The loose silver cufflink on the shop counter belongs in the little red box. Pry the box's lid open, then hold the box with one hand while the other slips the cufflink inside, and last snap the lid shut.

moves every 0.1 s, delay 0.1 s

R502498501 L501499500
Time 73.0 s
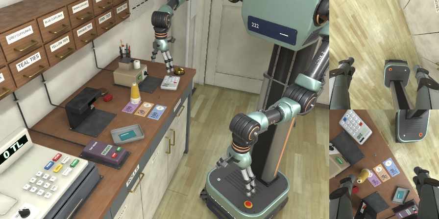C537 R496666571500600500562500422126t500425646i512574647m488574647e531590640 L563697414500600500438500578126t500575645i512426647m488426647e625646463

R502500501e500503500 L501501500
R502505501e501509500 L501505500e499506499
R502511501e501515500 L502511500e500512499
R502516500e501520500 L502517500e500517499
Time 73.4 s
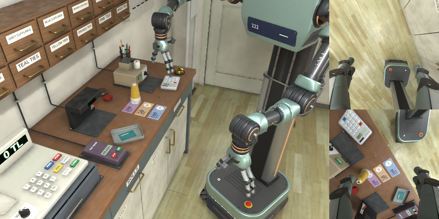C537 R496668571500600500562500422126t500425646i512574647m488574647e531591640 L563699414500600500438500578126t500575645i512426647m488426647e625647463

R502521500e503530500 L501522500e500520500
R502526500e506542499 L501527500e500522500
R501525501e505538499 L501526500e500522500
R501520501e501526500 L501521500e500521500
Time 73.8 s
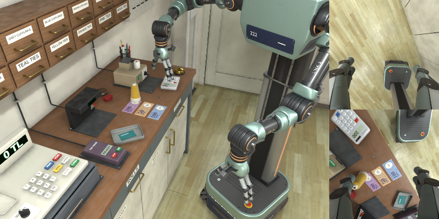C537 R496678571501600500562499422126t500425646i512574647m488574647e532604640 L563709414500600500438500578126t500575645i512426647m488426647e625656463

R501519501e500522500 L501519500e499521499
R502519500e500523500 L501520500e499521499
R502519500e501523500 L501520500e500521499
R502520500e501523500 L501520500e500520500
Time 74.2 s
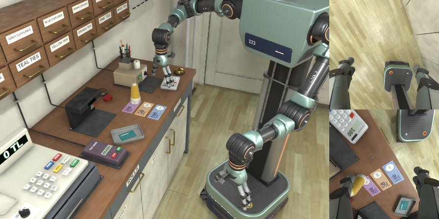C537 R496687571500600500562500422126t500425646i512574647m488574647e532614640 L563719414500600500438500578126t500575645i512426647m488426647e625665463

R502520501e501524500 L502520500e500520499
R502518501e500520500 L502519500e500520499
R501519501e500523500 L502520500e500521499
R501518500e500521500 L501519500e499521499
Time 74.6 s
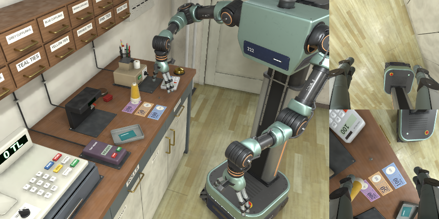C537 R496696571500600500562500422126t500425646i512574647m488574647e532623640 L563727414500600500438500578126t500575645i512426647m488426647e625674463

R501519500e500523500 L501520500e499521499
R502520500e500523500 L501520500e499521499
R502520501e500522500 L501521500e499521499
R502517501e498516500 L501519500e499520499
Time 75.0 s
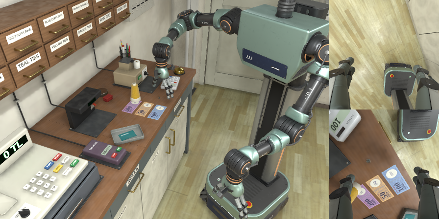C537 R496705571500600500562500422126t500425646i512574647m488574647e532632640 L563737414500600500438500578126t500575645i512426647m488426647e625683463

R501512500e495503500 L501513500e499519499
R502507500e496500500 L501507500e499513499
Re499501500
R502499501
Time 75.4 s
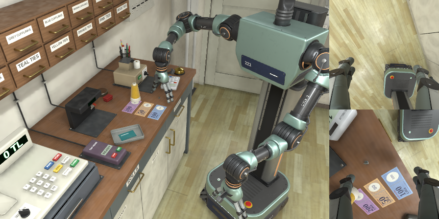C537 R496710571500600500562500421126t500425646i512574647m488574647e531635640 L563742414500600500438500578126t500575645i512426647m488426647e625691463

hold
hold
hold
R497494505502500500500t500507500i500493500m500493500 L498497503503503503500t500492500i500508500m500508500
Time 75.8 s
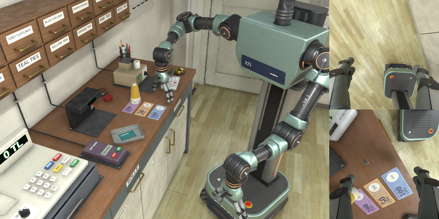C537 R496710571500600500562500422126t500425646i512574647m488574647e531635640 L563742414500600500438500578126t500575645i512426647m488426647e625691463

R492487510505500501500t500512500i500488500m500488500 L494492507506507506500t500488500i500512500m500512500
R484478515507499501500t500511500i500489500m500489500 L490485513509512510500t500489500i500511500m500511500
R478471520509498501500t500509499i500490499m500490499 L485480518512516514500t500491500i500511500m500511500
R472465524510494501500t500507500i500489500m500489500 L483478522514518518500t500493500i500511500m500511500
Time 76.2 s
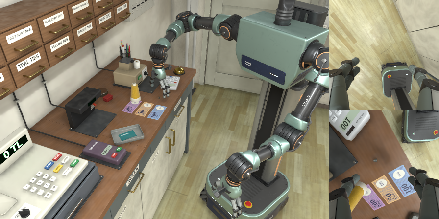C537 R490704576500600508563506422107t500437646i512561647m488561647e530634640 L559737418490599511449486585108t500563646i512438647m488438647e626691462

R468463525509489502500t500506500i500489500m500489500 L481476523515520520500t500494500i500511500m500511500
R465465524506485502500t500506500i500488500m500488500 L481476524515520521500t500494500i500511500m500511500
R462467522504482502500t500507500i500489500m500489500 L481475524514519522500t500494500i500511500m500511500
R459470520502478502500t500507500i500496500m500496500 L482475524513518523500t500493500i500511500m500511500
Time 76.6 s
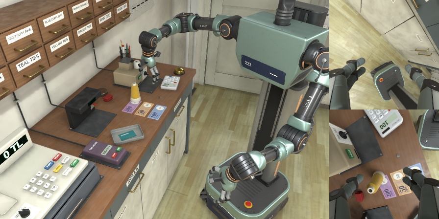C537 R475689586495598518575515436086t500445646i512548647m488548647e528634638 L550727429469588537484457589086t500555646i512452647m488452647e628690458

R457475518501475503500t500508500i500495500m500495500 L482474524513517524500t500492500i500511500m500511500
R457483516500473504500t500509500 L482475525512516524500t500491500i500505500m500505500
R456490513500471504500t500500499 L482475525512515525500t500491500i500505500m500505500
R457498509500470505500t500511499i500488499m500488499 L482475526512513526500t500491500
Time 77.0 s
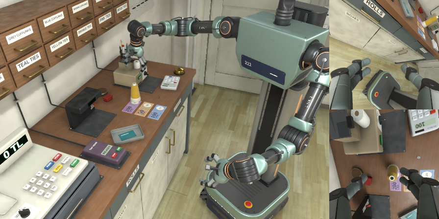C537 R456680593486598514593518467071t500454646i512542647m488542647e525640634 L541716440454566560523444580066t500545646i512462647m488462647e629689455

R458505504501470505500t500503500i500499500m500499500 L482475526512512526500t500496500
R461513500504469506500i500499500m500499500 L483475525512511526500t500493499i500508499m500508499
R464521494506468505500t500499500i500505500m500505500 L484474525512510527500t500497500i500501500m500501500
R469528488508468504500i500503500m500503500 L484475526511508527500t500492499i500505499m500505499
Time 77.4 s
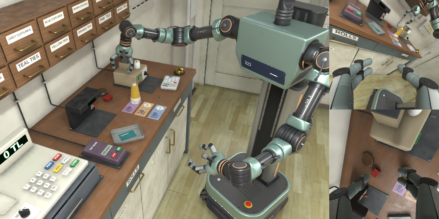C537 R438684594475597508596524511063t500458646i512538647m488538647e521650624 L533705451447534577557448563053t500537646i512468647m488468647e626689456

R474533482510468503500 L484475526511506527500t500499500i500497500m500497500
R479537479511468501500 L484474527512505527500
R483538478511470498500 L484474526512504527500
R486535481509474496500 L485474527512503527500i500499500m500499500
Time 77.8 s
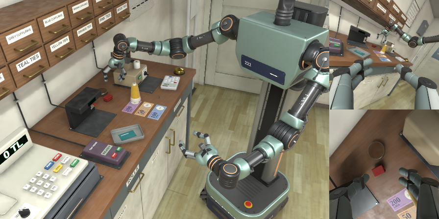C537 R427699586471595508580520556065t500458645i512541647m488541647e518660608 L525693463447499585580467549052t500535646i512466646m488466646e620688461

R489528486506478495500 L486475526511501526500
R493519491503483495500 L488477524510500522500
R496511494501488496500 L490481520508500518500
R498506496500493498500 L494486514506500513500
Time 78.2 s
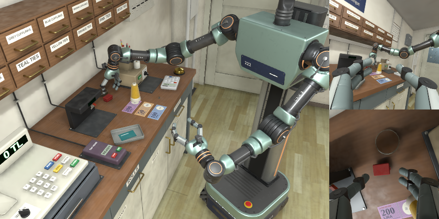C537 R422710581476597507561510578065t500458645i512541647m488541647e514661594 L519682473454468583589489545053t500535646i512466646m488466646e612685466

R500503498499496499500 L497490509504499509500
L499495504
R501498500500499500500 L501498501501500501500
hold
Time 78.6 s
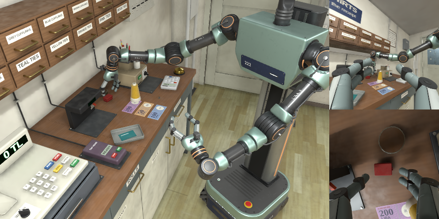C537 R421712580478597505557509582065t500458645i512541647m488541647e513660591 L517679477458460581589497545053t500535646i512466646m488466646e608683468

hold
hold
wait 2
R503497501 L503498501
hold
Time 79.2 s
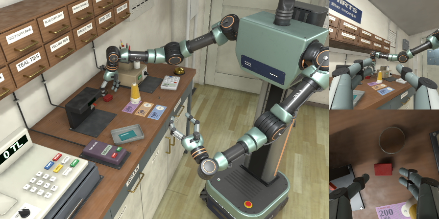C537 R421712580478597505557509582065t500458645i512541647m488541647e513659591 L517679476458459581589497545053t500535646i512466646m488466646e608682468

hold
R502498500
hold
Rt500502500i500498500m500498500
R500500500500501500500t500504500i500497500m500497500
R498503501t500502500i500498500m500498500
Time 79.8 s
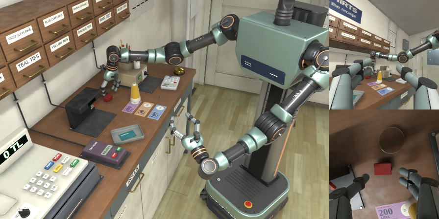C537 R421711580478597505557509582065t500458645i512540647m488540647e513660592 L517679477458459581589497545053t500535646i512466646m488466646e609683468

R496509502500501500500t500505500i500496500m500496500
R495514502t500499500i500499500m500499500
R496515501t500499500
R498512501i500501500m500501500
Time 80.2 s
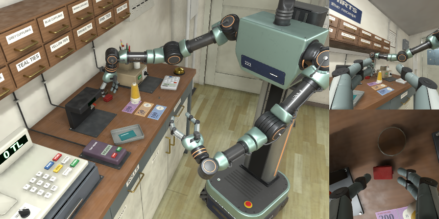C537 R419715581479598505558509581058t500462645i512537647m488537647e511657588 L517679477458459581589497545053t500535646i512466646m488466646e609683468

R500508500
R501506500
R502502500
R502500500
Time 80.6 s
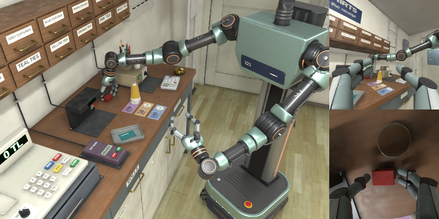C537 R418720581478598505558509581060t500461645i512538647m488538647e510655586 L517679477458459581589497545053t500535646i512466646m488466646e609683468

hold
hold
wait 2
Rt500505500i500495500m500495500
hold
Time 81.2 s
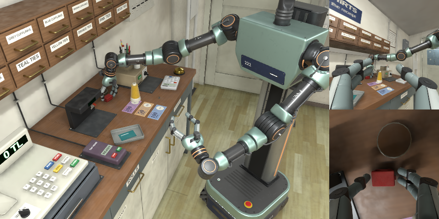C537 R418721581478597505558509581060t500461645i512538647m488538647e510655586 L517679477458459581589497545053t500535646i512466646m488466646e609683468

Rt500505500i500495500m500495500
Rt500505500i500495500m500495500
Rt500505500i500495500m500495500
Rt500501500i500495500m500499500
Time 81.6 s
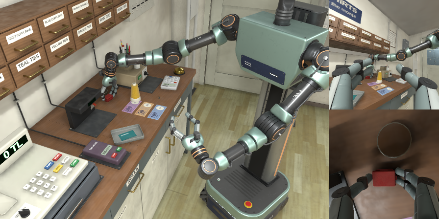C537 R418721581478598505558509581048t500467646i512532647m488532647e510655586 L517679477458459581589497545053t500535646i512466646m488466646e609683468

Rt500502500i500498500m500498500
Rt500509498i500495499m500494499
Rt500515497i500491498m500489498
Rt500517496i500488497m500488497
Ri500487497m500486497
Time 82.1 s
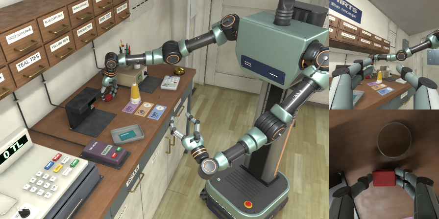C537 R418721581478598505558509581045t500469645i512530647m488531647e510655586 L517679477458459581589497545053t500535646i512466646m488466646e609683468

Rt500516496
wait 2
R502490500 L502498500499500500500
R503482500
R504482499501497501500 L501499500499500500500
R506485498503493502500 L501499500499500499500
